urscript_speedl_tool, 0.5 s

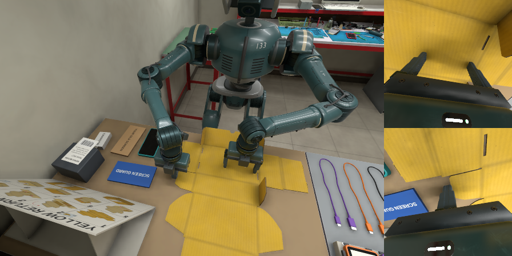R -79 593 347, -2 100 0, 97 2 -24, 0. L 169 591 376, 1 100 4, 97 0 -24, 99. Base. Camera 606, -2 71 71, 100 2 0

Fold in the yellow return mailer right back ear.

speedl(in_tool([-0.001, 0.005, -0.038, 0.00, 0.00, 0.00]), a=5) # right
rq_move(255) # right
speedl(in_tool([0.000, 0.000, 0.000, 0.00, 0.00, 0.00]), a=5) # left
rq_move(23) # left
set_base([0.000, 0.000, 0.000])
